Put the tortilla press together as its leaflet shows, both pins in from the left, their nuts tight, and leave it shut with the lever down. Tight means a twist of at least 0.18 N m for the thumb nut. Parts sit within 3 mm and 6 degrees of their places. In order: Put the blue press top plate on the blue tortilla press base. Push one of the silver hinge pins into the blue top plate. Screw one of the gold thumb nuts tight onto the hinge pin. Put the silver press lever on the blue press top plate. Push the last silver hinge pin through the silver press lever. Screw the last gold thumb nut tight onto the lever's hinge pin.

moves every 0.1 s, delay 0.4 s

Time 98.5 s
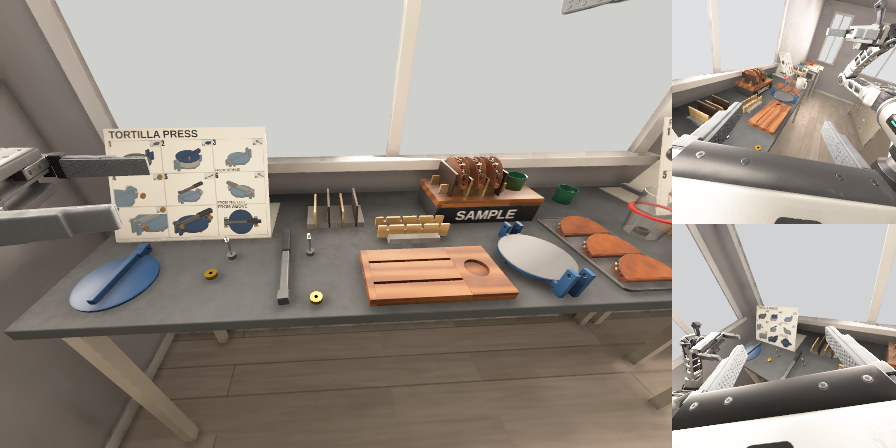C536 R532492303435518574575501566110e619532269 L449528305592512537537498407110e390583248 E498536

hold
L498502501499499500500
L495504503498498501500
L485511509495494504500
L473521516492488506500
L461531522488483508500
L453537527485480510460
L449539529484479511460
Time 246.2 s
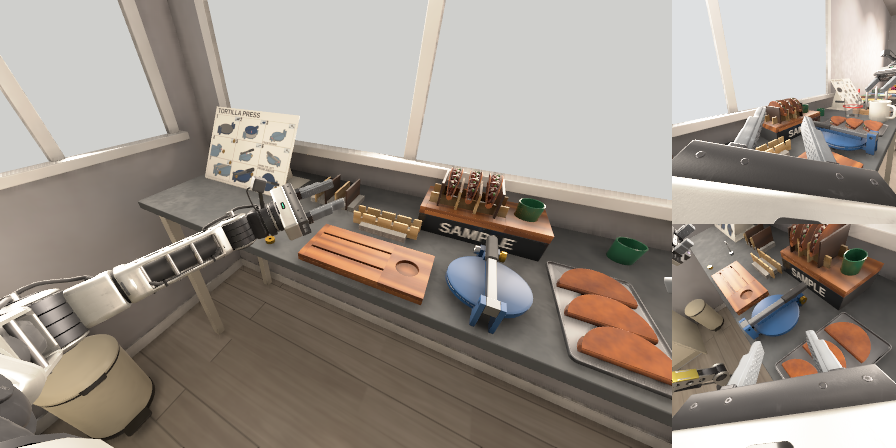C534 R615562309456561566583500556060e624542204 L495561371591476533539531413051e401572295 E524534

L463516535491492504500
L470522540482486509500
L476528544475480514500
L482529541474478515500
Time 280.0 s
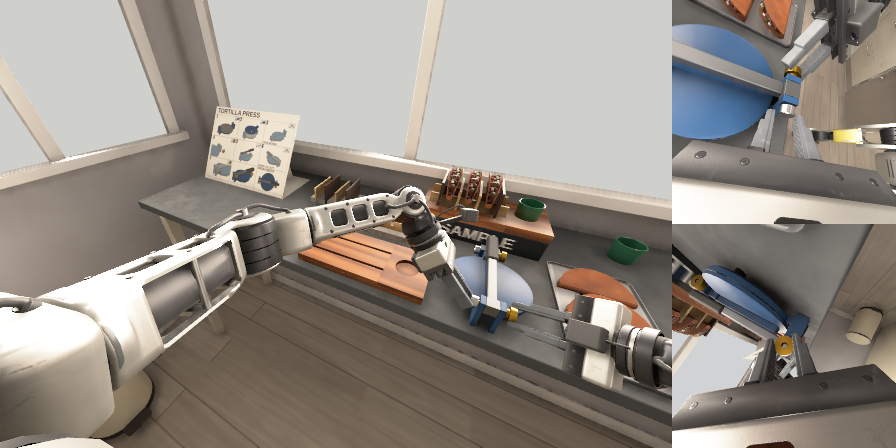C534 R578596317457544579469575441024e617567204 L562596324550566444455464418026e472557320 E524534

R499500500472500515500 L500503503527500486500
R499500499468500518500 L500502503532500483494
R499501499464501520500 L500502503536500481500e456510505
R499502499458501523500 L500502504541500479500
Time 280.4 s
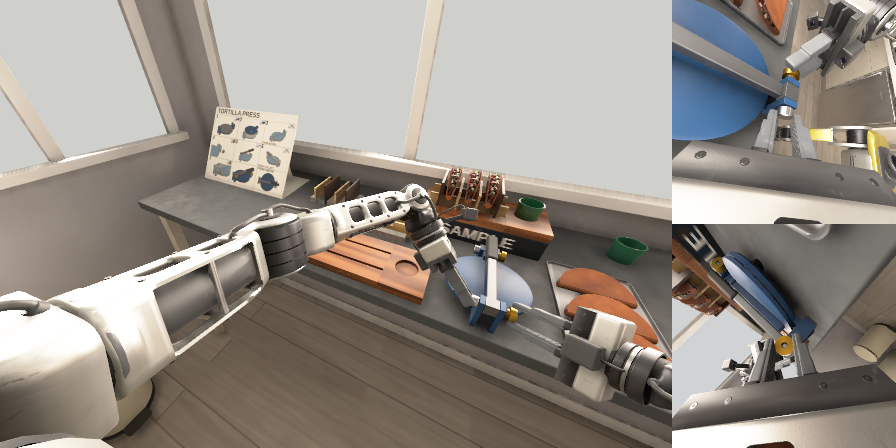C534 R578596317457542580470576443024e617567203 L563596324549565443456462419020e473557320 E524534

R499501499457500523500 L501501505542500479500
R499500499462500520500 L501500504537501481500e472506498
R499500499467501517500 L501500503532502483500e479515493
R499500499470501516500 L501499502529501485500
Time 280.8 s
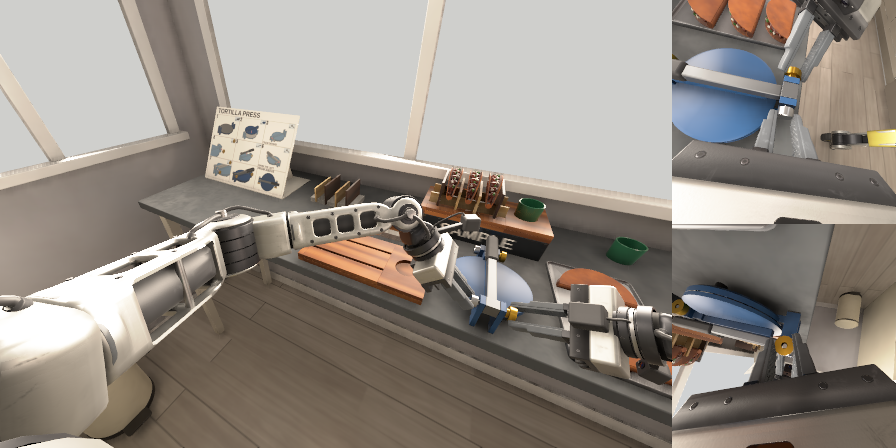C534 R578596317440563550454524415024e617565218 L563596325570569481455522414020e454560323 E524534

R500500499473500514500 L501499502526501487514
R500500499489500505500 L500499502511501495506
R500501500511500494500 L500501500490501505500
R501501500525500487500 L500501499477500513500e512470516
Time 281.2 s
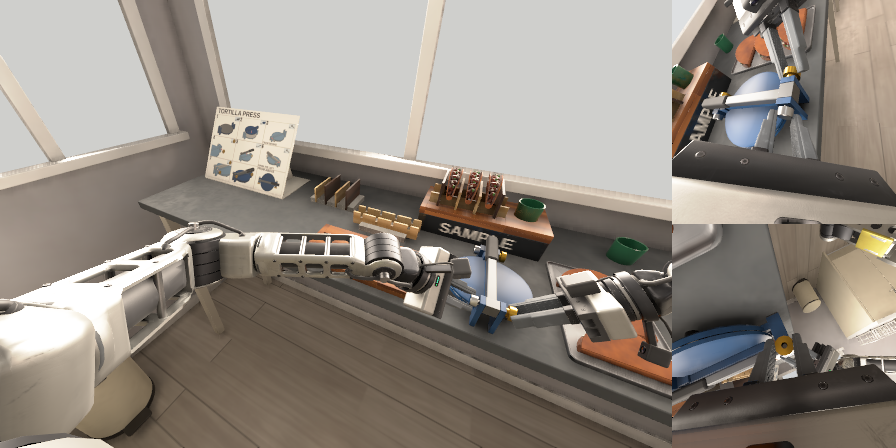C534 R578596316422561517455466417024e613563235 L563596326586549511467571438020e444567319 E524534

R502501501530500484500 L499502500471500516500e516479511
R502501502533500482500 L498502499468500518500e520492504
R502501502539500479500 L498502497461500521500
R502500502544500477500 L498501496456500523500
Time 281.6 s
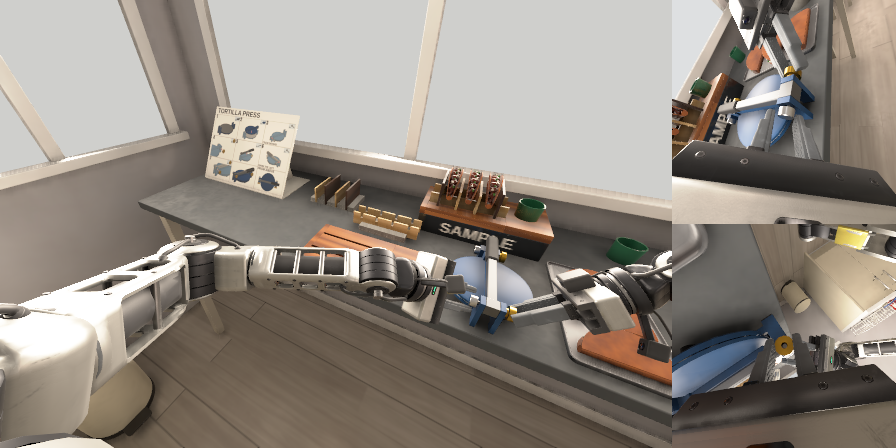C534 R577596316425563521454473415024e614564233 L563596326585553508465566434026e445565320 E524534

R501499502542500478500 L499499496458500521500
R501499501537500480500 L499498496463501519500
R500498501532500483500 L499498497468501517500
R500498501527500486500 L500499497474500514500
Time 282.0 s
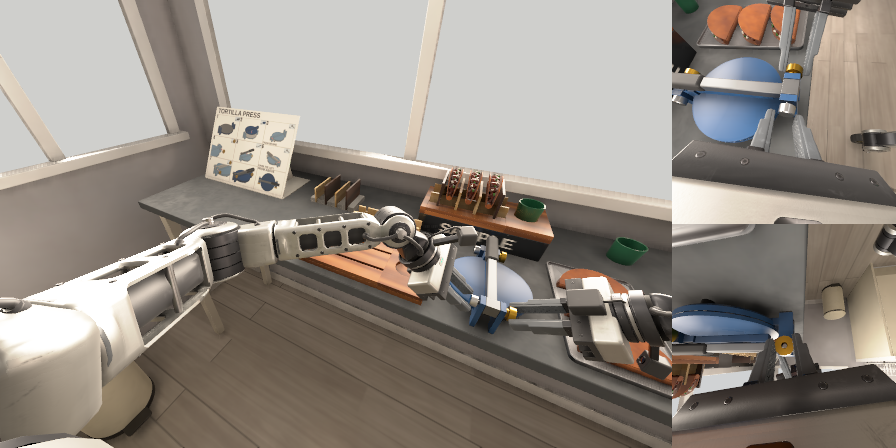C534 R578596317445560557456537418024e618565214 L562597326565571473453509412026e457561322 E524534

R501499501519500490500 L500500498482499510488
R500500500501500499500 L500502500499499501500
R500500500485500508500 L500502502515500493500
R499500500474500514500 L500502503526500487500
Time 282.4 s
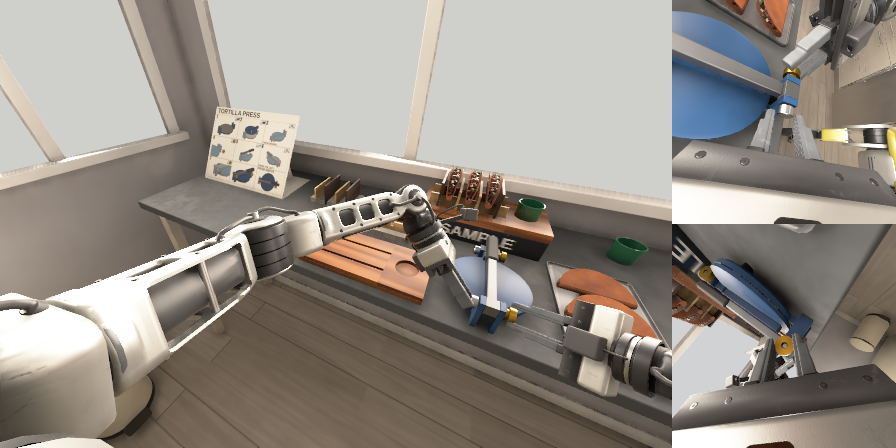C534 R578596317458539582472580448024e617568202 L562596324547563439457456421026e476557318 E524534

R499501500469500517500 L500502503531500484500
R499501499464501520500 L500502503535500482500
R499501499458501523500 L501502504541500479500
R499501498455501524500 L501500504543500477500e459511499
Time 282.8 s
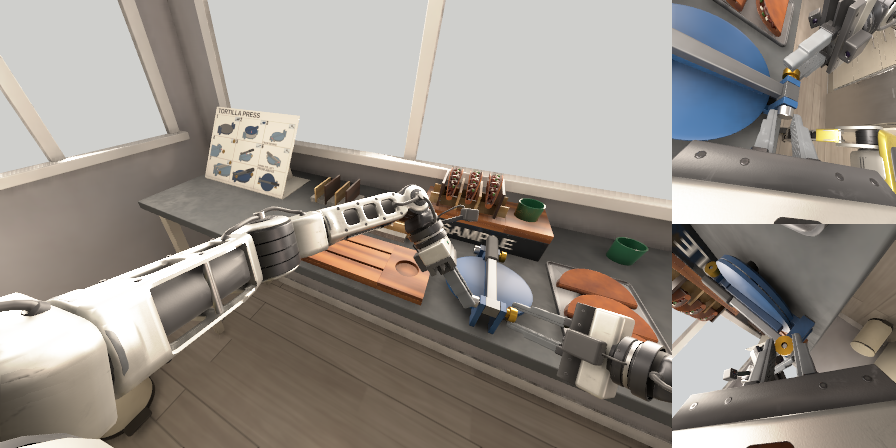C534 R578596317455547576466569436024e617567205 L563596324552568449455471416020e469558320 E524534

R499500498460501522500 L501500504539501479500e469511497
R499500498465501519500 L501499502534501482500e478517492
R499500499469500516500 L501498502530501484500
R499500499473500514500 L501498502527501486500
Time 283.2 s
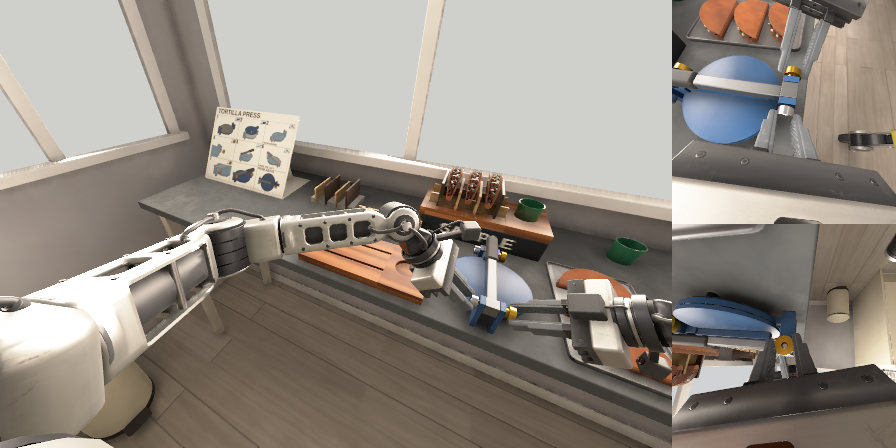C534 R578596317435565540453508412024e616565223 L563597326574566491457537418020e451562322 E524534

R499500499482501509500 L500499501518501491500
R500500499492500504500 L500499500508500496500
hold
hold
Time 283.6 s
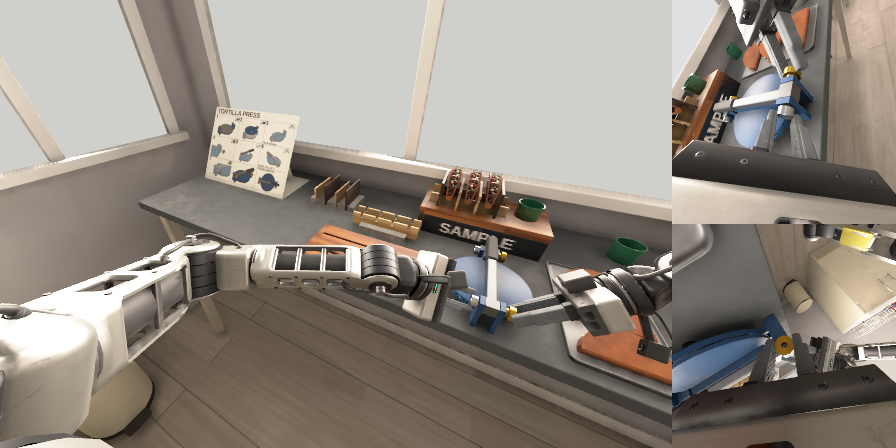C534 R577596316419558510458455421024e611563239 L563596326589544516471578445020e442572317 E524534

R500501500511500494500 L500501500490501506514
R501501501522500488500 L500501500478501512506
R501501501529500484500 L499502500472500515500e514470517
R501501501532500483500 L498503499469499517500e518485508
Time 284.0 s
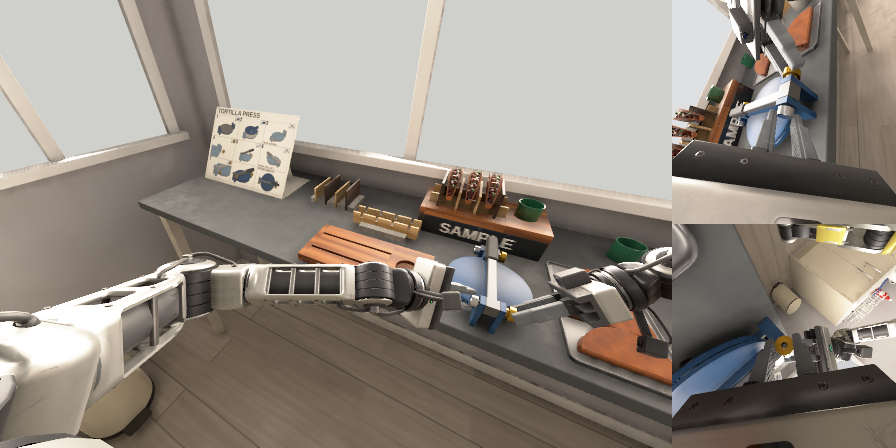C534 R577596316417555507459448425024e609563242 L563596326590539519474583451020e441575315 E524534

R501501502536500481500 L498502498465500519500
R502501502542500477500 L499501497458500522500
R502500502544500476500 L499500496456500523500
R502499501540499479500 L499498495460501520500
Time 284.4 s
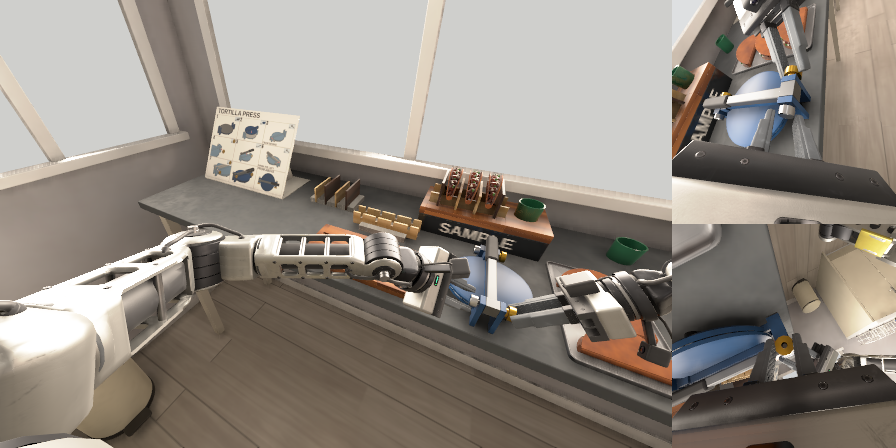C534 R577596317430565531452491413024e615564227 L563597326579561500460552425026e447564321 E524534

R501499501535499481500 L499498497465501518500
R500498501529500484500 L499499498471500516500
R500498501524500487500 L500500498476500513500
R500499501 L500501499488499507488
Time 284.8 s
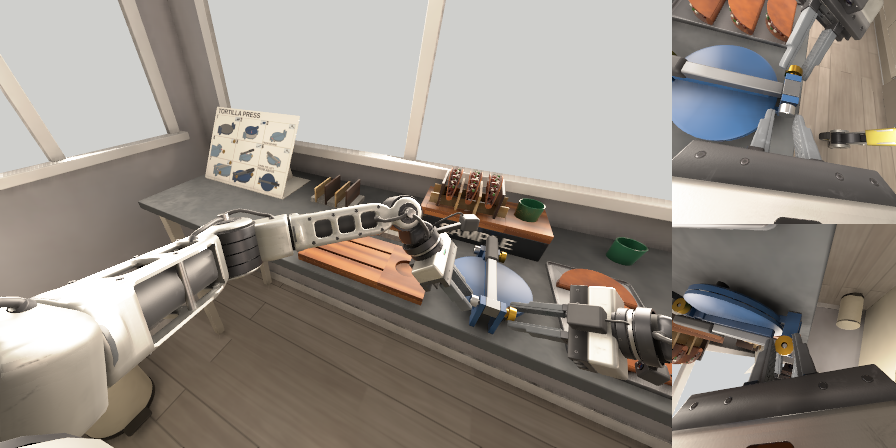C534 R578596317451553569461557428024e618566208 L562597325558570458453487413026e463559321 E524534

R500500500495500504500 L501501501506499497500
R499501500480500511500 L499502503520500490500
R499501500471501515500 L499502503528500486500
R500501499467501518500 L500502503532500483500
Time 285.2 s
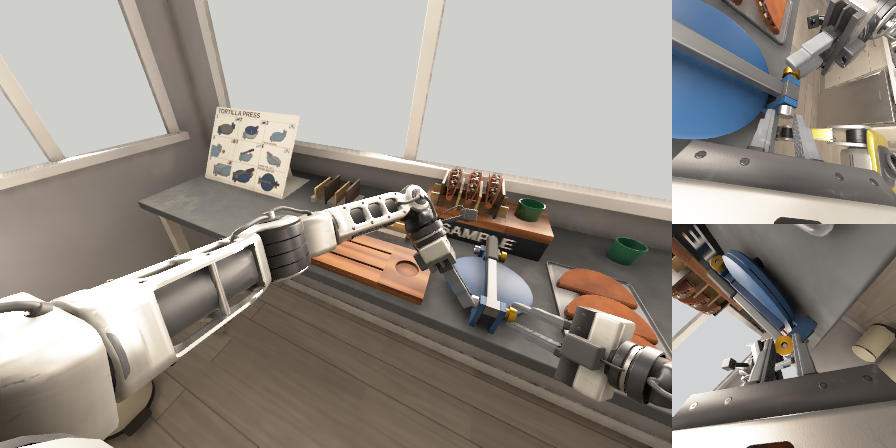C534 R578596317459536584475584452024e616568201 L562596324546561435458450424021e479556317 E524534

R500502499461501521500 L501502503538500480500
R499501499456501524500 L501501505544500478500e456510501
R499501498457501523500 L500500504542500478500e463511498
R499500498462501520500 L500500504536501480500e472510496
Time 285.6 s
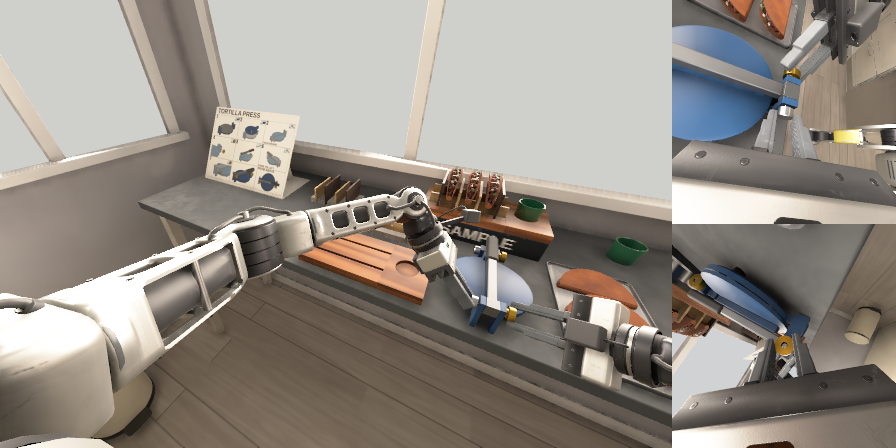C534 R578596317449555566460553425024e618566210 L563597325559571461453491412020e463559322 E524534

R499500498467500518500 L501499502532501483500e480521490
R499500499471500516500 L501499502529501485500
R499500499478500511500 L500499502522501489514
R500500500498500500500 L500500501503501499506
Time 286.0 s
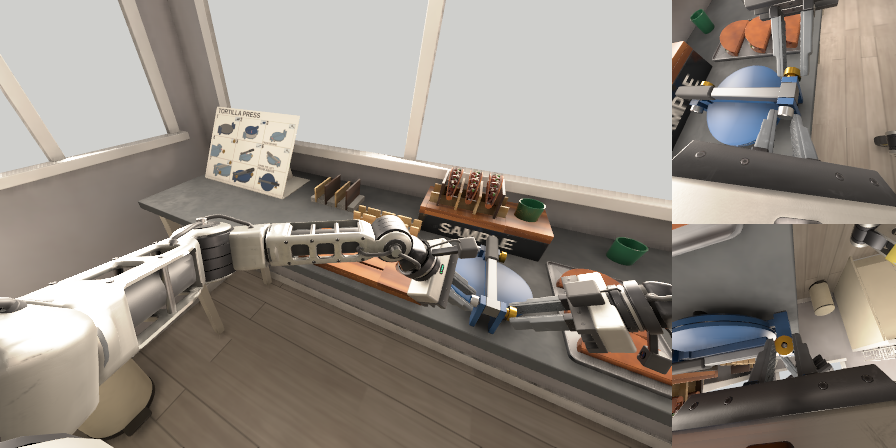C534 R578596317431565532453493412024e616564225 L563596326579562498460550423020e449562322 E524534

R501501500517501490500 L500501500484500509500
R501501501528501485500 L500501500473500515500e514471516
R501501501532500483500 L498502499469500517500e518481510
R502501502537499480500 L498502498464500519500
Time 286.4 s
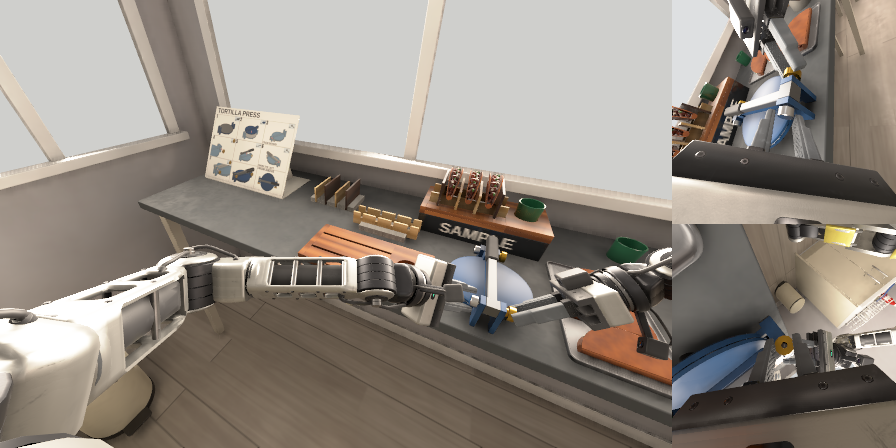C534 R577596316420559511458456421024e611563239 L563596326588544515470578445026e443572317 E524534

R502501502543500477500 L498502497457500523500
R502500502544500477500 L499499496456501523500
R501499501539500479500 L499498495460501520500
R501499501535500481500 L499499496465500518500
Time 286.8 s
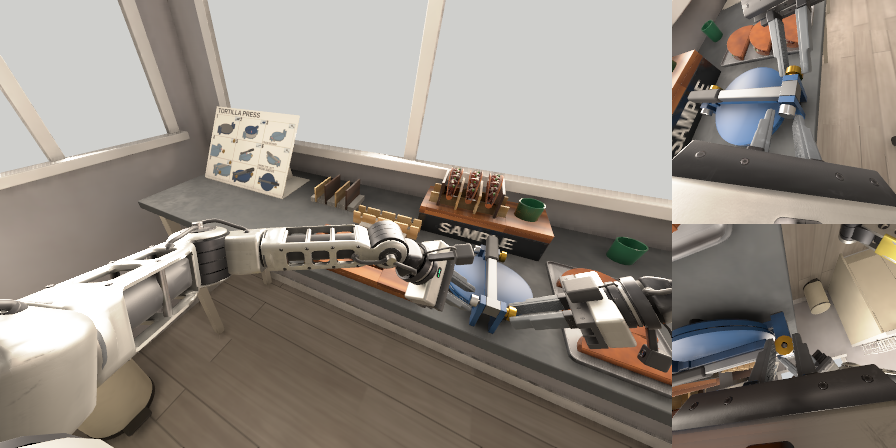C534 R578596317436565541453509412024e617564222 L563597326574566490457537418026e450562322 E524534

R500499501529499484500 L500500497472500515500
R501498501524500487500 L500499498477500513488
R501499501510500494500 L500500500490500506500
R500500500492500504500 L500501501508500496500
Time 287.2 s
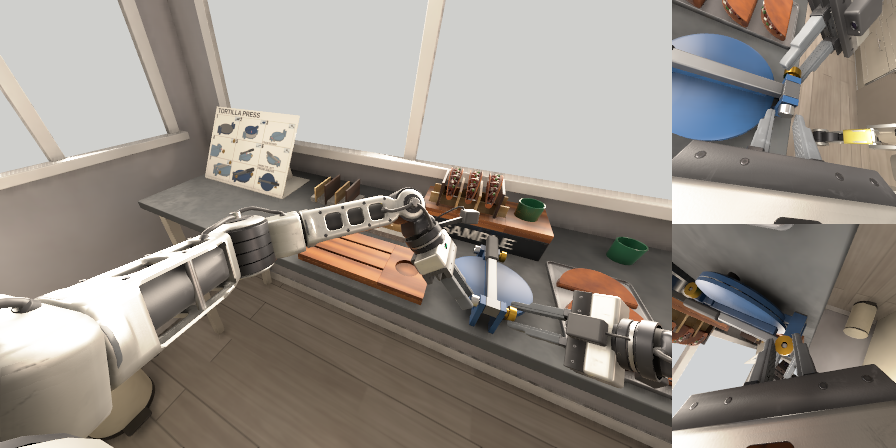C534 R578596317455547576466570437024e618566205 L562596325553568448454471416026e469558320 E524534

R499501500479500512500 L500502502521499489500
R498501500471500516500 L500502503528499485500
R499501499467501518500 L500502503532500483500
R499502499461501521500 L501502504538500481500e457509504
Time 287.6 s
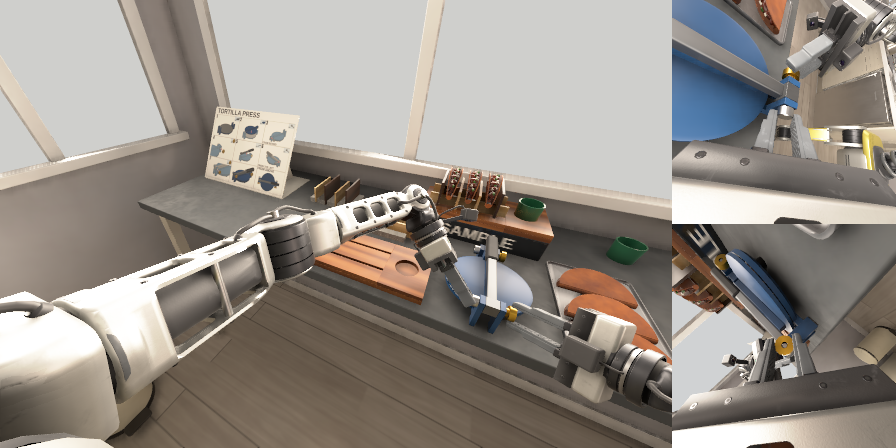C534 R578595317458539582472581448024e617568202 L563596324547564439457456421020e476557318 E524534

R499501499455501524500 L501501504544500478500
R499501498457500523500 L501500504542501478500
R499501498463500520500 L501500503536502481500
R499500498467501518500 L501499502531501483500
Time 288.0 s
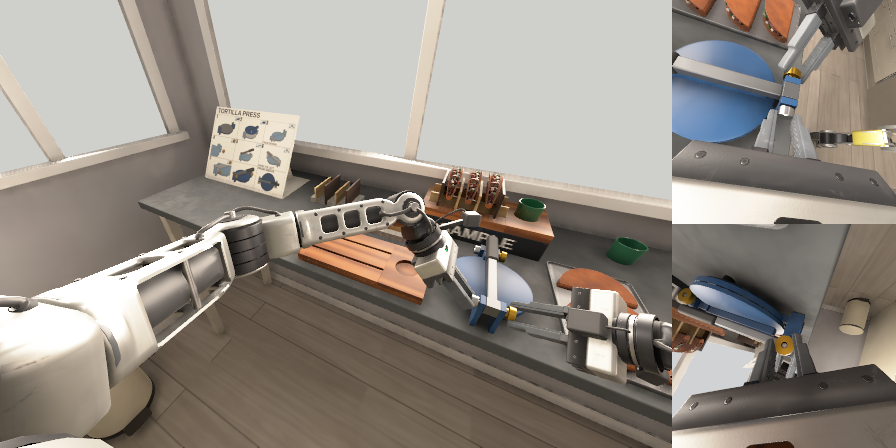C534 R578596317444561557456537418024e618565215 L563596325565571473454509412020e457560322 E524534

R499500499470500515500 L501498502528501485500
R499500499480500510500 L500499501520501490515
R500500500500500500500 L500500500501500500506
R501501500519501490500 L500501500482500510500
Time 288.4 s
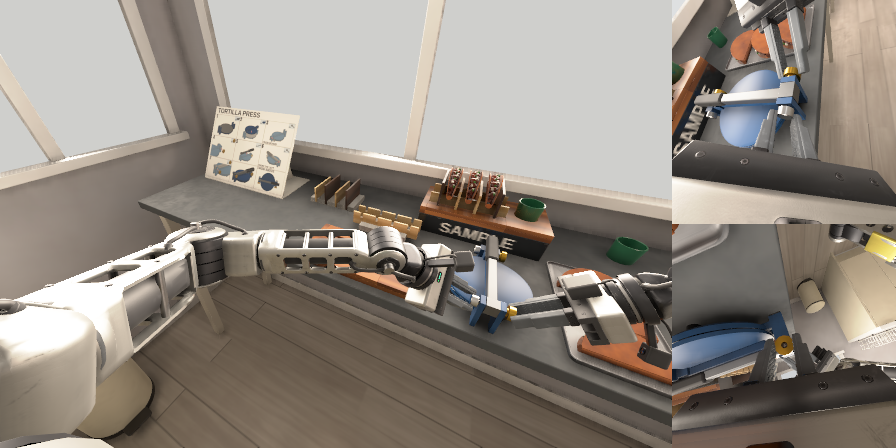C534 R577596316424562520455471416024e613563234 L563596326585553509465567434020e445567320 E524534

R501501501529500484500 L500501500472500515500e515471515
R501501501532500483500 L498502499469500517500e519482509
R501501502537500480500 L498502498464501519500
R502501502544500477500 L498502497457501523500
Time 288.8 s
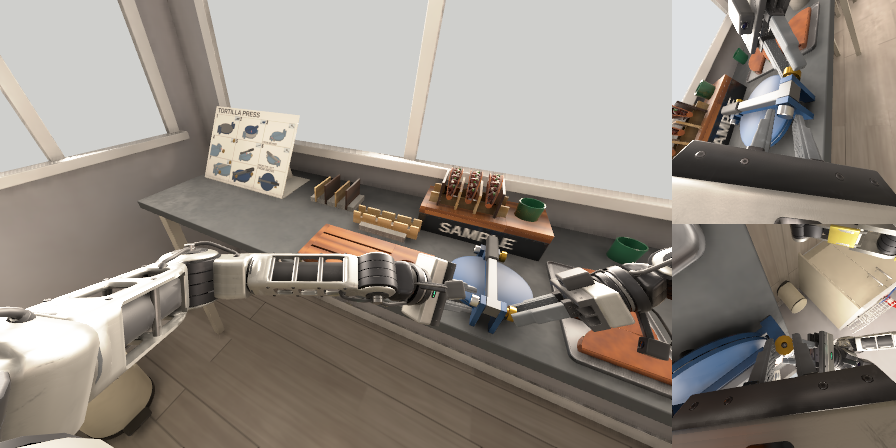C534 R577596316423561517455467417024e613563235 L564596326586550511467570437026e444568319 E524534

R501500502544500477500 L499499496456500523500
R501499502539500479500 L499498495461500520500
R501499501534500481500 L499498497466500517500
R501499501528500484500 L500499498472500515500
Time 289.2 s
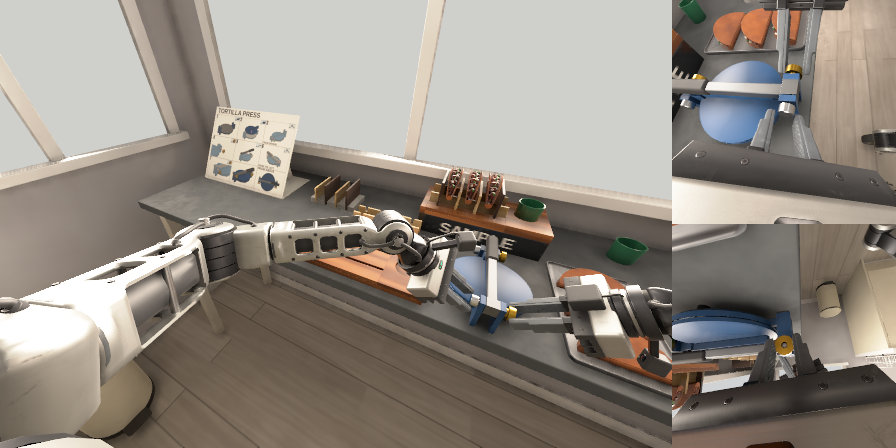C534 R578596317440564548453520414024e617564222 L563597326571569484455527415026e451562322 E524534

R501499501523500487500 L500500498477500513488
R500499501509500496500 L500501499492500505500
R500500500491500506500 L500502501510500495500
R499500500478500512500 L500503502522500489500
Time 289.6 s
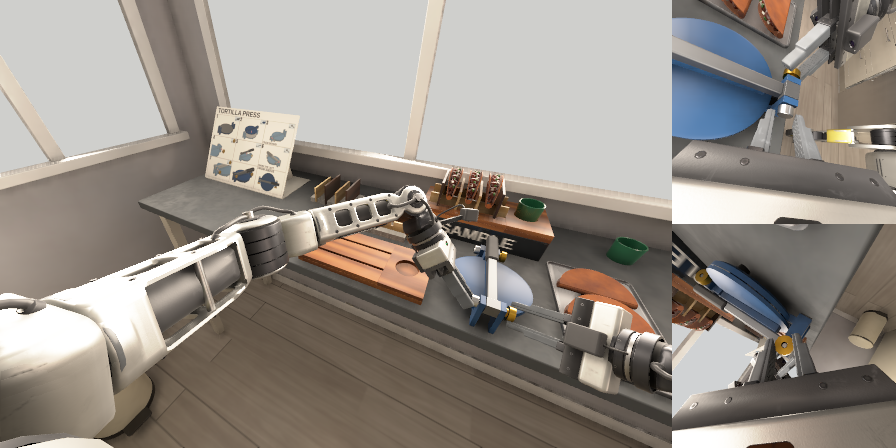C534 R578596317458541581470578445024e617567203 L562596324549565441456460420026e474557319 E524534

R499501500470500516500 L500503503529500485500
R499501500466500519500 L501502503533500483500
R499502499460501522500 L501502503539500480500e455509504
R499502499455501524500 L501501504543500477500
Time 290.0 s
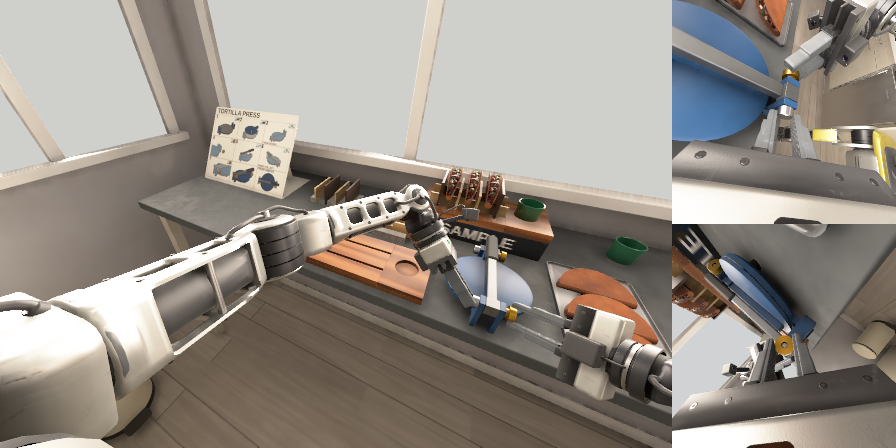C534 R578596317456545578468573440024e618567204 L563596324551567446455467417020e471558320 E524534

R499501499458501523500 L501500504541501478500
R499501499463501519500 L501500503535501481500
R499500498467501517500 L501499502531501484500
R499500499471500515500 L501498502528501485500
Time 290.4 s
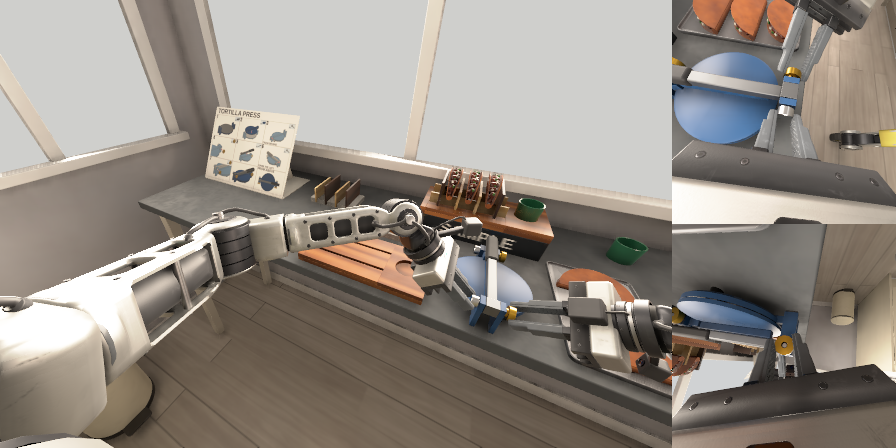C534 R578596317438564544453515413024e617565221 L563596325572568487456531416020e452561322 E524534

R499500499478500512500 L501498501523501489500
R499500499488500506500 L500499501512501494500
hold
L500500500501500500500
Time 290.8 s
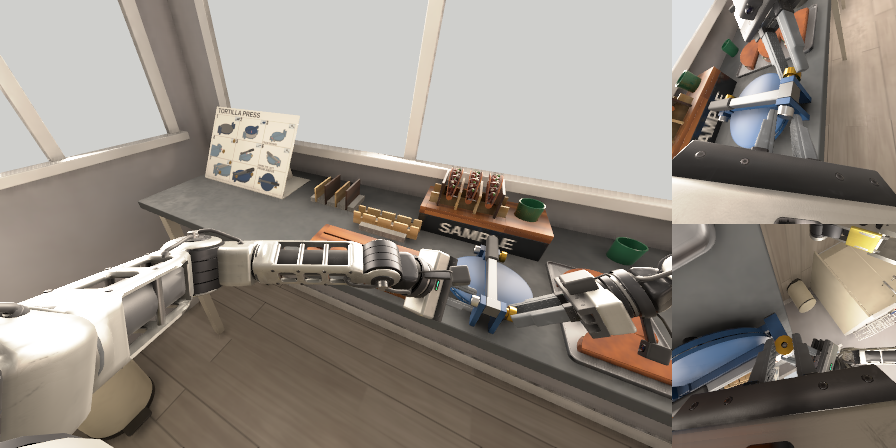C534 R577596316420559513457459420024e612563238 L564596326588546514469576442020e443570318 E524534

hold
hold
hold
hold
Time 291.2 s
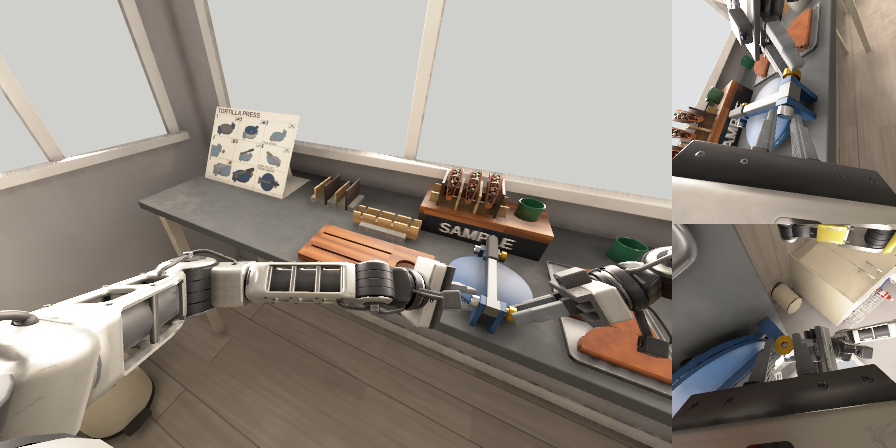C534 R577596316417556507459449425024e610562241 L564596326590539518473583451020e442574315 E524534

R500501500
R500501501
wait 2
R500501500511500494500 L500500500489500505514
R500501501522500488500 L500501500478500511506
R500501501529500485500 L499502500472500515500e514469517
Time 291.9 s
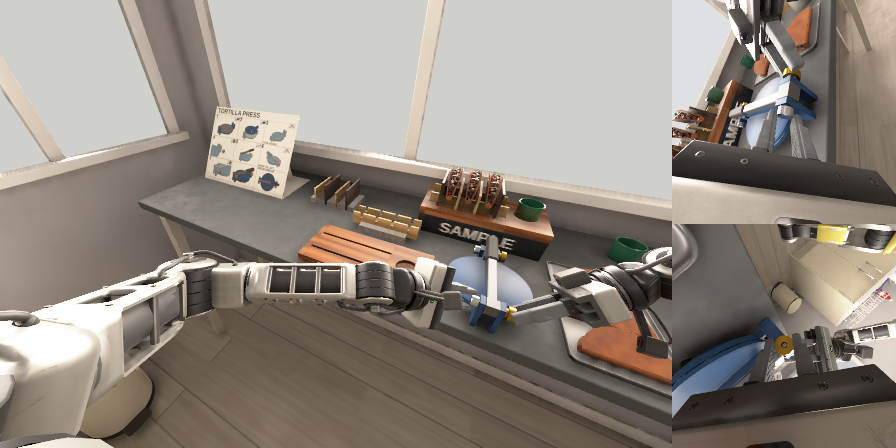C534 R577596316417556507459449424024e610563242 L564596326590540518473583451020e442574315 E524534

R500501502531500483500 L498503499469500517500e518482509
R501502502535500481500 L498502498465500519500
R501502502542500478500 L498501497458500522500
R501501502544500477500 L498499497456501523500
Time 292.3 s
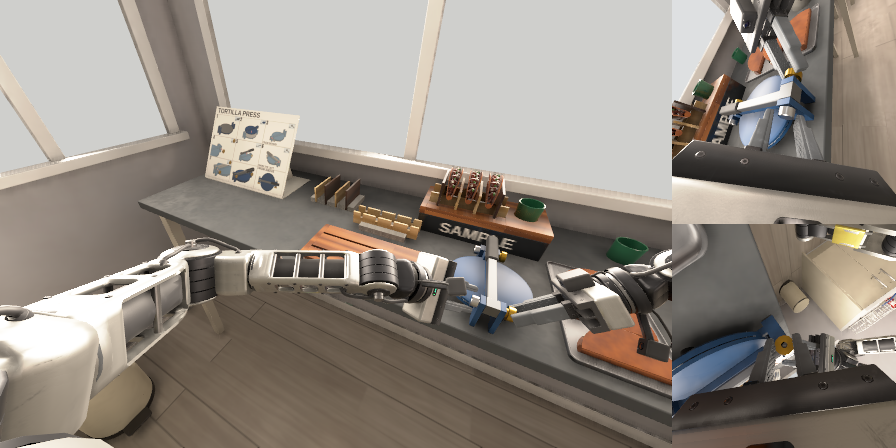C534 R577596317424562519455471416024e614563232 L564596326585552509466568435026e445565321 E524534

R500500502540500478500 L499498496460501520500
R500499502535500480500 L500499496465500518500
R500499501530499484500 L500500497471500516500
R500499501525499487500 L500499499476500513500
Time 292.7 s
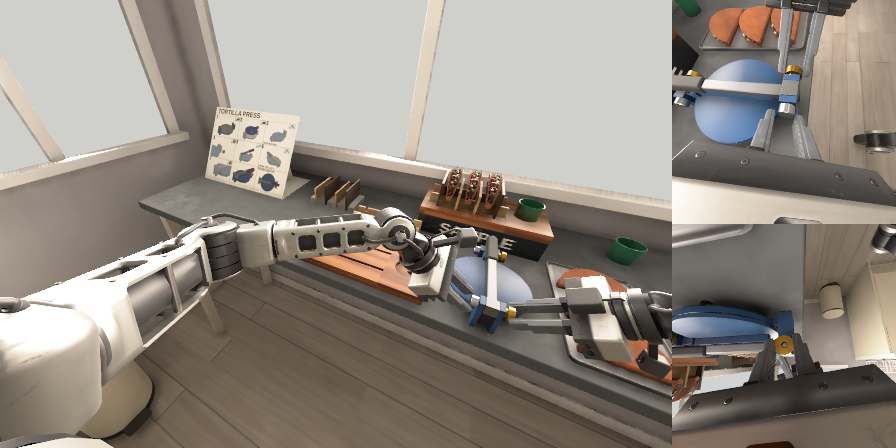C534 R578596317444561557455535418024e618565212 L563597326566571474453511412026e459560322 E524534

R500500501512500494500 L499500500488500507488
R500500501494500503500 L500501501506500497500
R499501501480500510500 L500502502520499490500
R499502500471500515500 L500503502528499486500
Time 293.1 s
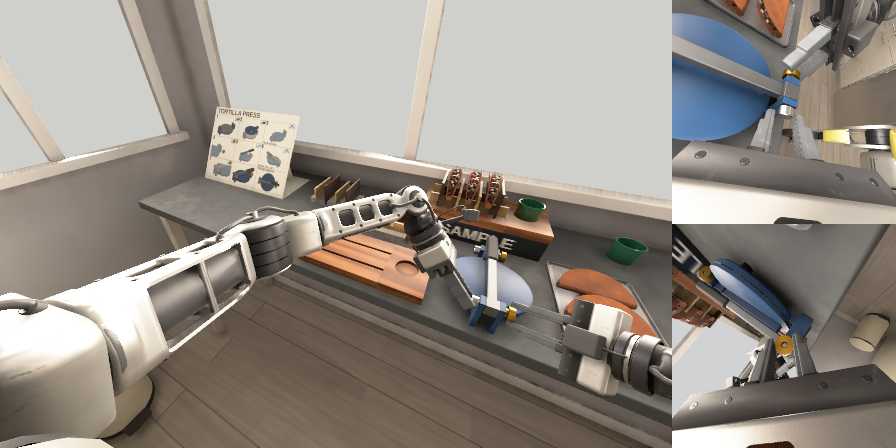C534 R578596317457539582471580447024e617568202 L563596324548564440457457421026e478557318 E524534

R499502499467501518500 L500502503532500483500
R499502499461501522500 L500502504538500480500e456510505
R499502499455501525500 L500502505544500478500
R499502499456500523500 L500501504542501478500
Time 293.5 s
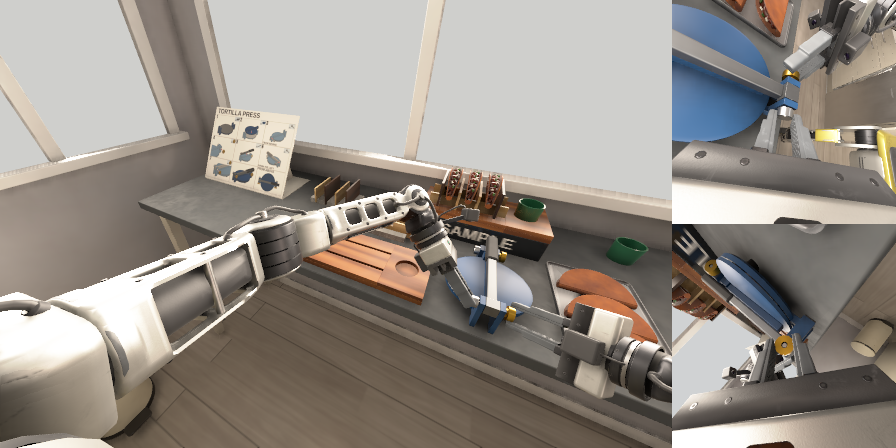C534 R578596318455546576467571437024e618566207 L563596324552568448455470416020e467558321 E524534

R499501499462501520500 L501501504536501481500
R499501499466501517500 L501500503532501483500
R499500499470500515500 L500499503529501485500
R499500499478500511500 L500499502522500489514
